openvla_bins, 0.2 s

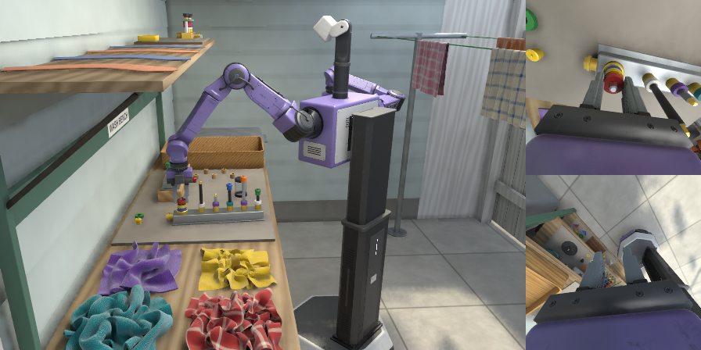R 362 -320 2325, 0 94 33, 91 14 -39, 33. L -313 93 1669, 0 94 33, 99 -5 13, 33. Base. Camera 749, 0 -94 -33

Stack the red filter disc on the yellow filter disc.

128 128 128 128 128 128 90 128 130 129 128 128 128 0 128 128 128
